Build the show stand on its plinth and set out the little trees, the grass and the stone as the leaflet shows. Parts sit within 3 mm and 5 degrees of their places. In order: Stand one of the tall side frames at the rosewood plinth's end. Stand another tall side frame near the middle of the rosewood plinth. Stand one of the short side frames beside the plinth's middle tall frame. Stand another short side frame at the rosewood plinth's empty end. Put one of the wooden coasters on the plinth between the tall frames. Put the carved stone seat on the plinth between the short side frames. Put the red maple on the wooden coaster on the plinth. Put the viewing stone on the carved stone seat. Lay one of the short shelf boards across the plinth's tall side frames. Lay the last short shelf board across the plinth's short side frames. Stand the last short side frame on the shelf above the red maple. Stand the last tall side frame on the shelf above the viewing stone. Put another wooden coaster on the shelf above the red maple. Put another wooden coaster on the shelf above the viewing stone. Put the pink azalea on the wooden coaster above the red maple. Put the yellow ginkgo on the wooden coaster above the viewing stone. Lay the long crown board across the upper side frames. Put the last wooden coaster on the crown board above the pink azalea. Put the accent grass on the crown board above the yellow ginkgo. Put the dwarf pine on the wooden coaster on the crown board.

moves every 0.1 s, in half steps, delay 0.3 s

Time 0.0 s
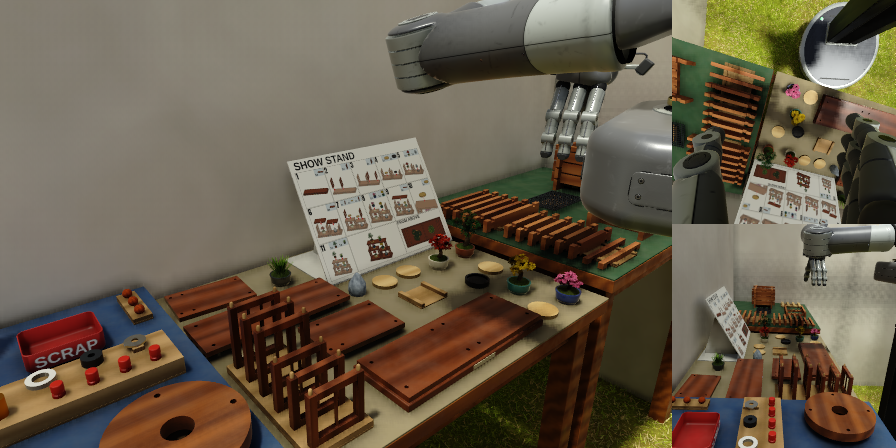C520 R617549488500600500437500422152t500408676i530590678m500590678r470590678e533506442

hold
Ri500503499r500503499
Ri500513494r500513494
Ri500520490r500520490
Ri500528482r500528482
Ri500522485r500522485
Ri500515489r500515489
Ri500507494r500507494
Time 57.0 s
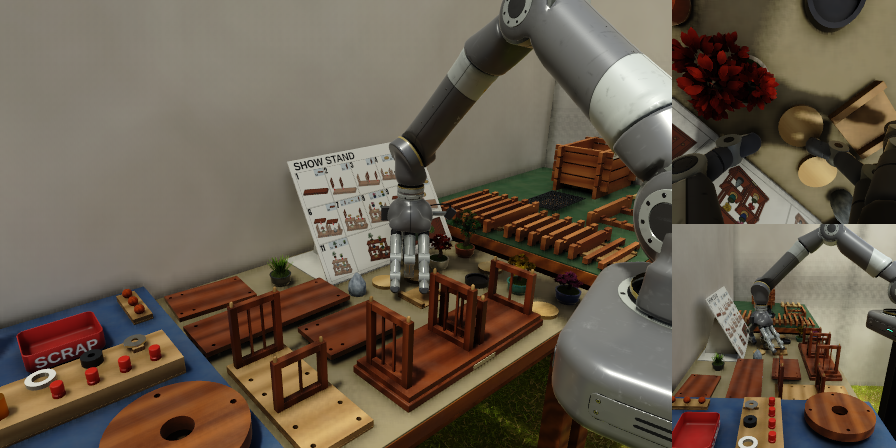C520 R539628512499600499488499401055t500459664i530625657m500538664r470624657e577493450

R500458500m500500501
R500466500m500499499
R500480500m500498498
R500492500
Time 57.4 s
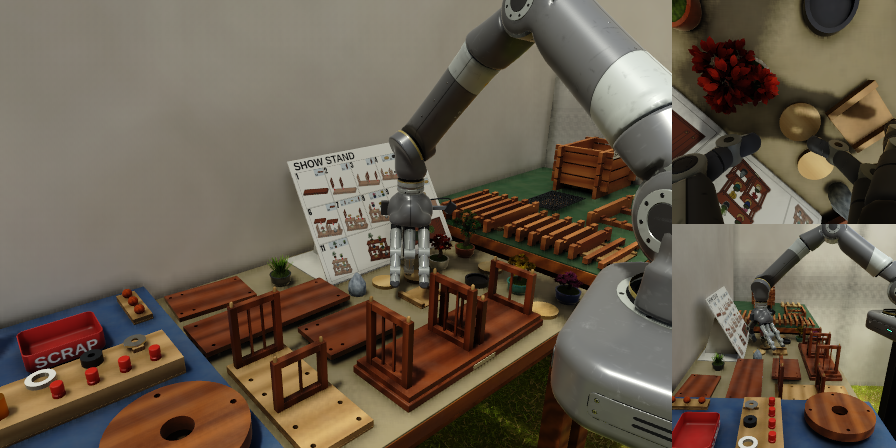C520 R539622512500600500488500401058t500459664i530625657m500540668r470624657e578489447

hold
hold
hold
R504486495
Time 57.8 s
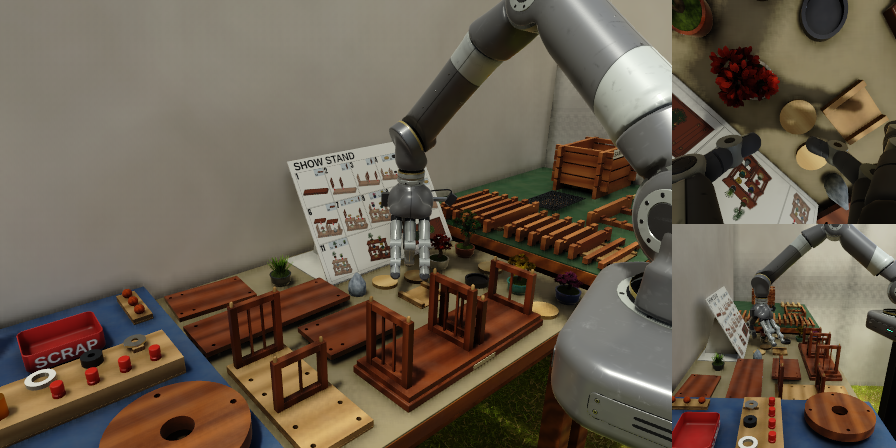C520 R539619512500600500488500401056t500459664i530625657m500538666r470624657e579488446

R508470488500502500500
R513450481500506500500
R517446474500506500500
R516480476498506499500
R513524481
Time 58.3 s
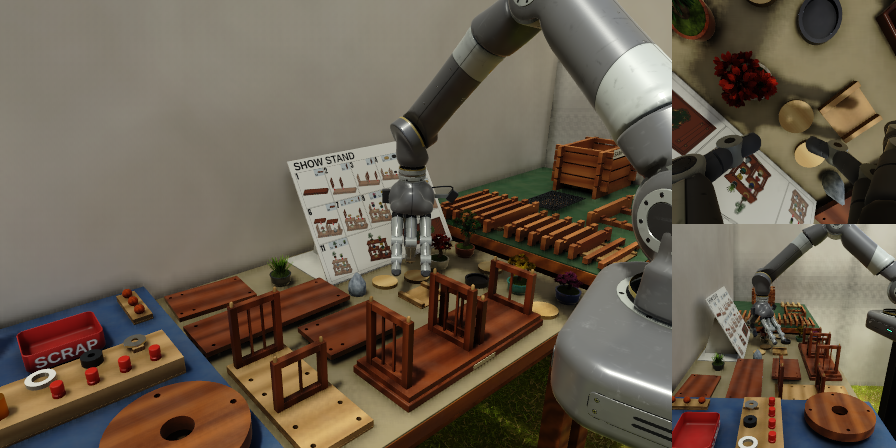C520 R541615511500600500487500401056t500459664i530625657m500538666r470624657e580483443

R505546491498502499500
R501542496
R501528498
R500516500
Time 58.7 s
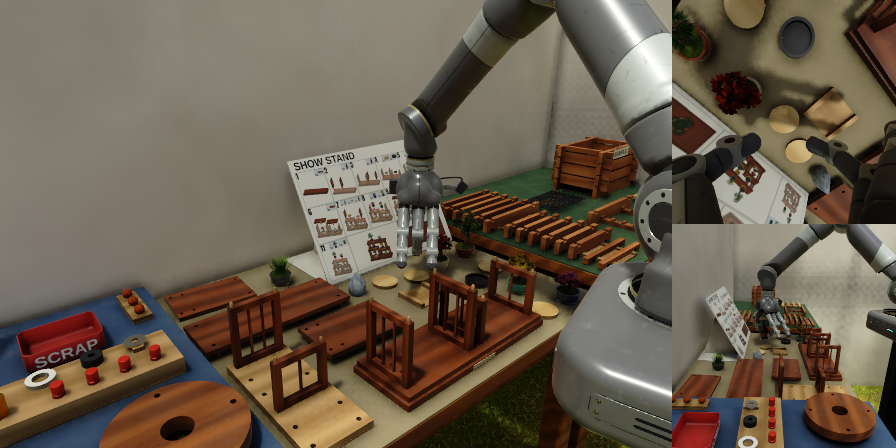C520 R544613506500600500483500401056t500459664i530625657m500538666r470624657e581481441

R499508502
R500504500
hold
hold
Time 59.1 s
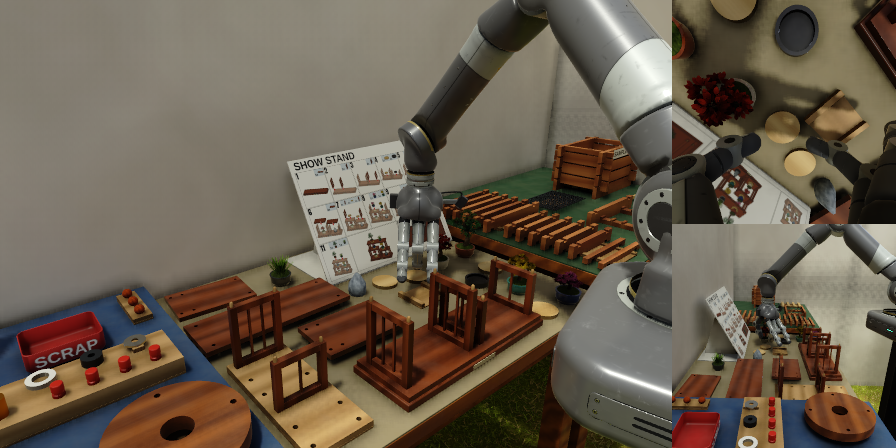C520 R544619506500600500483500401056t500459664i530625657m500538666r470624657e581483443

hold
R498516499
R498530499
R500532500
R500522500
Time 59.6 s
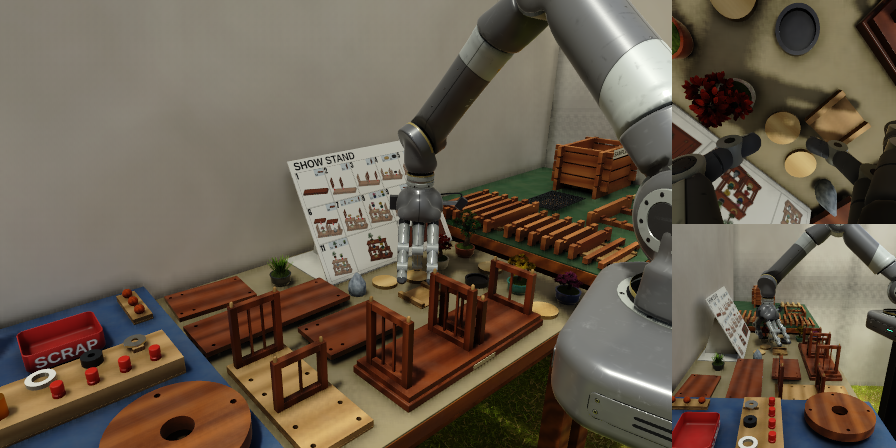C520 R544620506500600500483500401056t500459664i530625657m500538666r470624657e580484444

R501518498
R500518500
R500516500
R500512500
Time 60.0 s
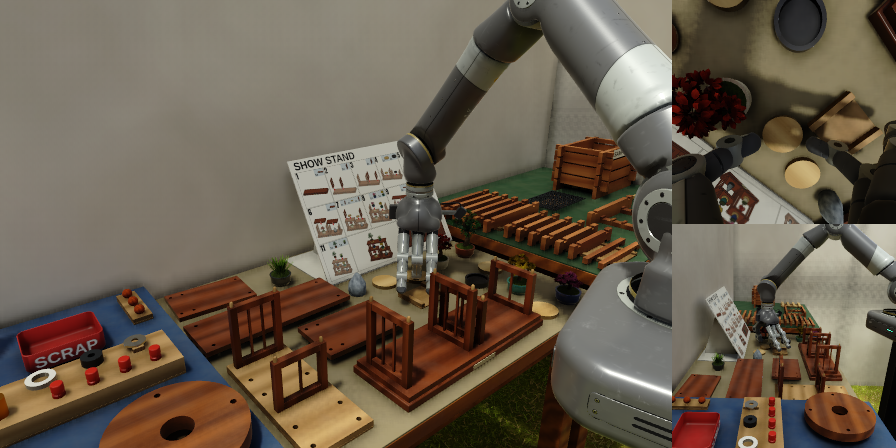C520 R543626506500600500483500401056t500459664i530625657m500538666r470624657e579487446

R500508500
hold
hold
R501504498500500500500t500501498m500496494
